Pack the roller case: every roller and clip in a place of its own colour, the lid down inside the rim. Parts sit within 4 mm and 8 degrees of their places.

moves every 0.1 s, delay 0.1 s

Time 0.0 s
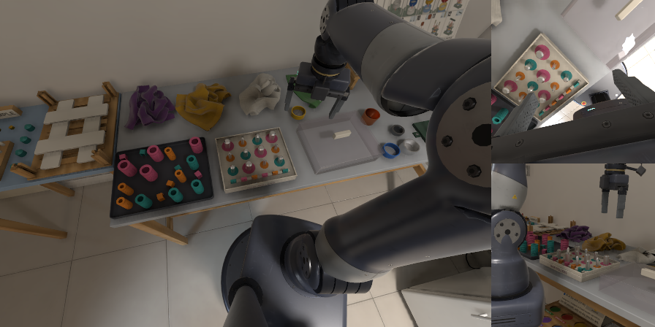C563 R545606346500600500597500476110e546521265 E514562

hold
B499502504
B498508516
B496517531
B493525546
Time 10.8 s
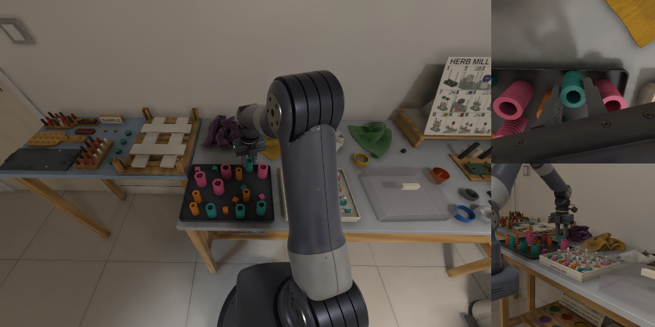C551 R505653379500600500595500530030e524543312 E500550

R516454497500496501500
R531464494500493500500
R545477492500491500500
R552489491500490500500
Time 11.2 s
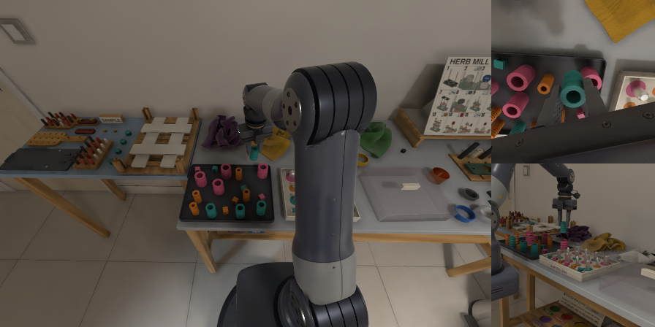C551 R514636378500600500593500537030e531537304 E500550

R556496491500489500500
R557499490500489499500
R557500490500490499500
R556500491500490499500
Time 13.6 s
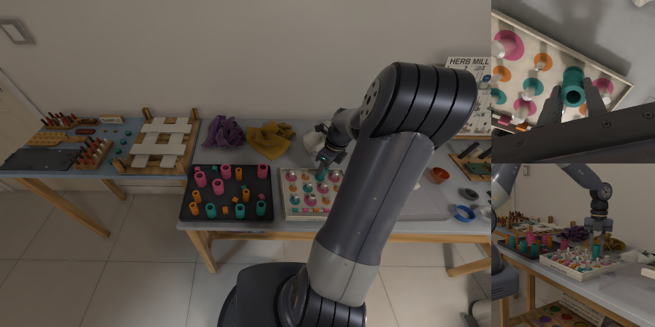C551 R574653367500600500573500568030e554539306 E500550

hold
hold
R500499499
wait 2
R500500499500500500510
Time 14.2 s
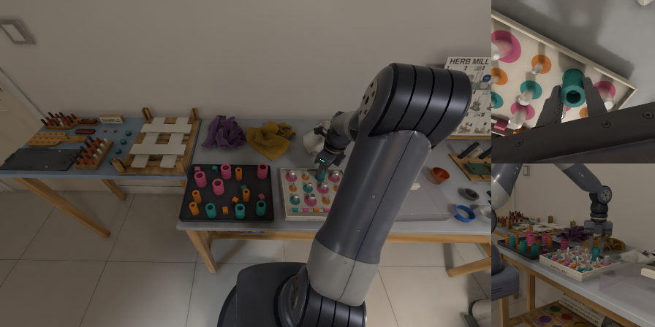C551 R574654366500600500573500568030e554539306 E500550

hold
hold
hold
R500494500
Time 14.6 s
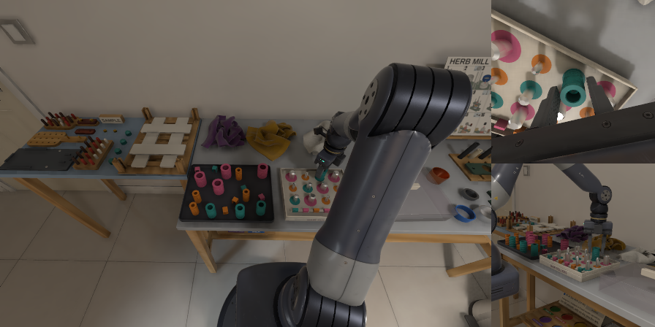C551 R574654366500600500573500568040e554539307 E500550

R500486500
R495478500500500500516
R486473500
R471475501
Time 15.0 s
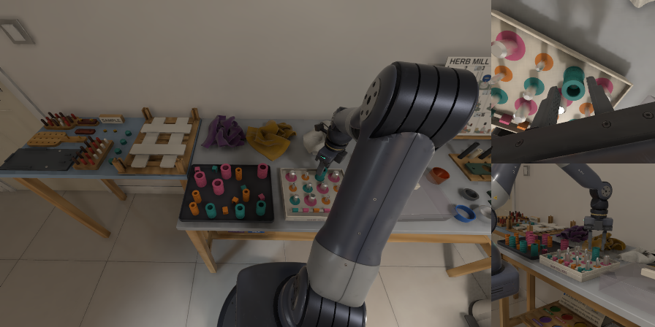C551 R573648367500600500573500568048e552536302 E500550

R456485502
R447494502500500500500
R444498503
R443499503
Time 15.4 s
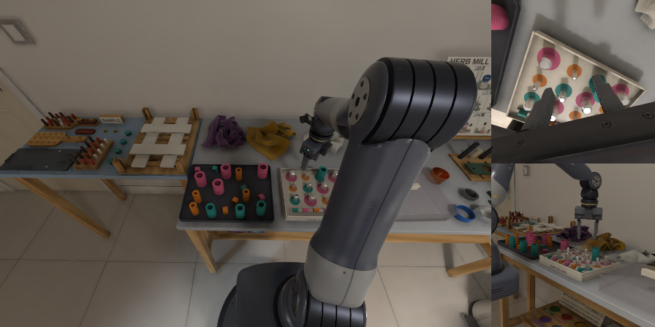C551 R553642368500600500573500568056e543534300 E500550

R444500503
R444500503
R444500503
R444499503
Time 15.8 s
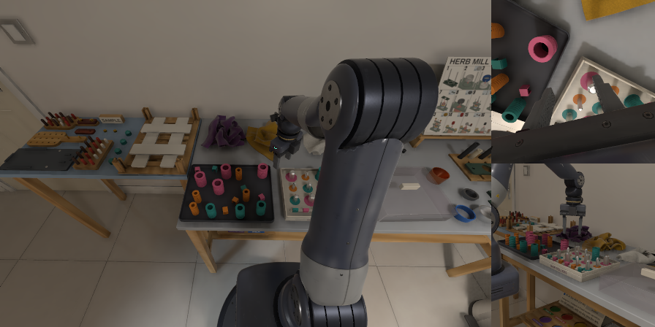C551 R529642369500600500573500568056e534535301 E500550

R444500503
R444501503501500500500
R445502503
R447504503
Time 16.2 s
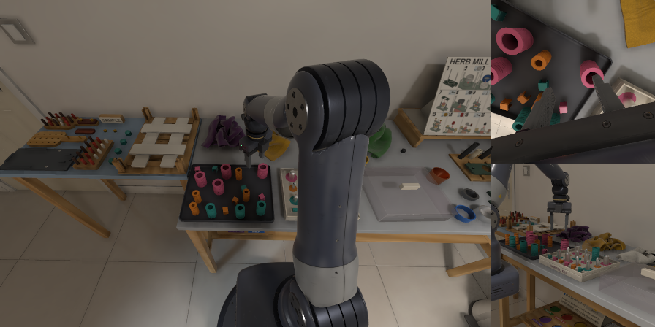C551 R504642371501600501573499568056e524538304 E500550

R450508503
R459510502
R473510501
R487507500
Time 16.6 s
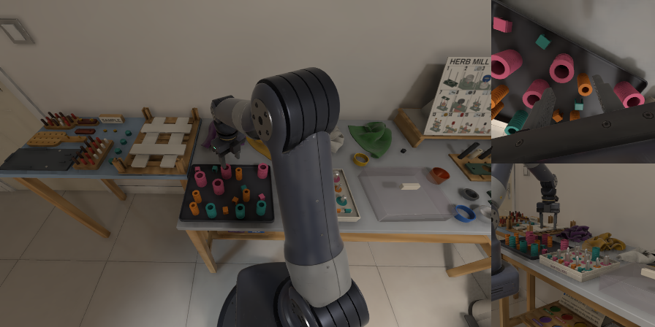C551 R484646372501600501573499568056e515542308 E500550

R496503500
hold
hold
hold
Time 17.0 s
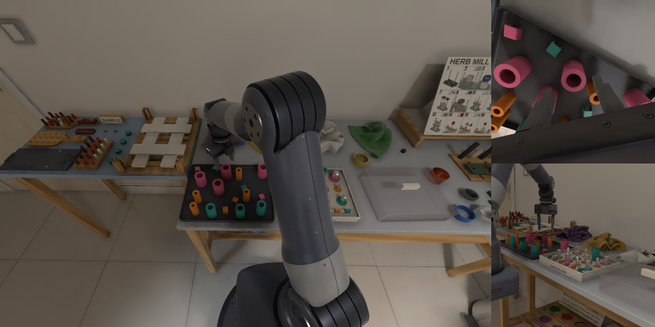C551 R482648372500600501573499568056e514543308 E500550

hold
R501506499
R501514499
R501521500
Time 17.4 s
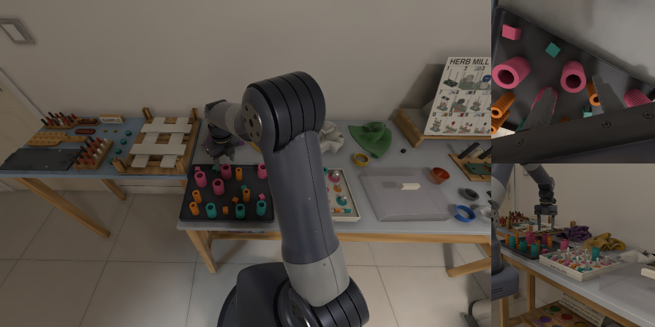C551 R482651372500600501573499568056e513544309 E500550

R501523500
R501518500
R501510499500500500478
R501504499
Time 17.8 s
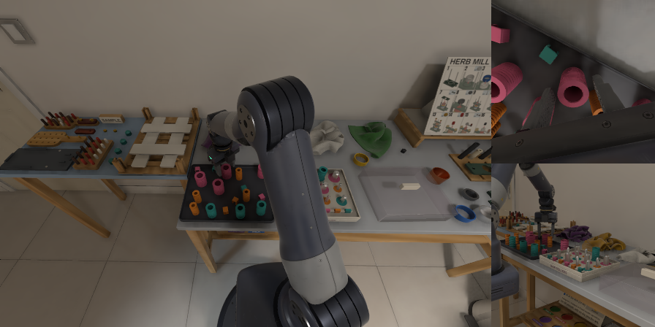C551 R482658372500600501573499568050e512547313 E500550

R501502499
hold
hold
R501490499
R501479499500500500495
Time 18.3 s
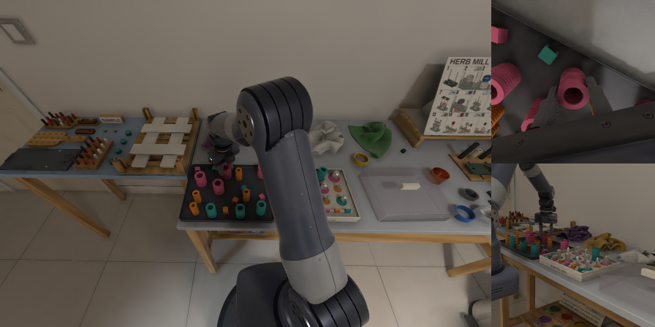C551 R482659372500600500573499568039e512547312 E500550

R502463499
R505453500
R519456499
R534467497
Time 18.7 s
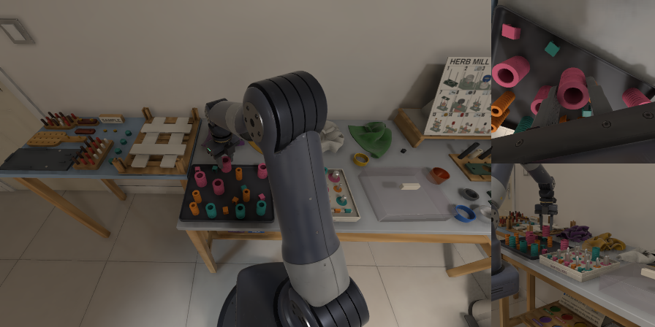C551 R484642373500600501573499568039e517540305 E500550

R546481496
R553491496
R556497496
R557499496500500500500
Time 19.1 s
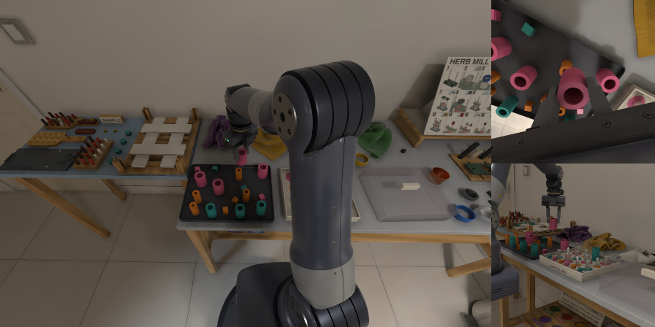C551 R504635371500600500573500568039e527535300 E500550

R555499496
R556500496
R556500497
R556499497
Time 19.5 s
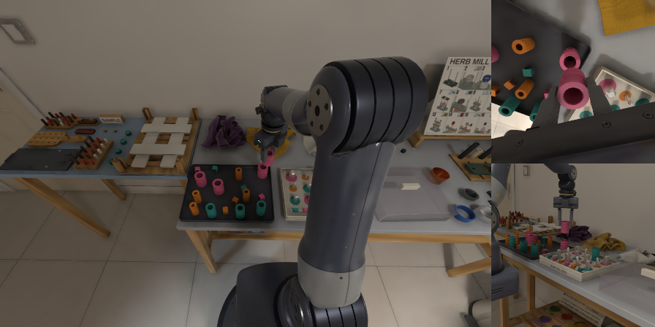C551 R528635370500600501573500568039e536533297 E500550

R555499496
R555499496
R554500497
R556500497
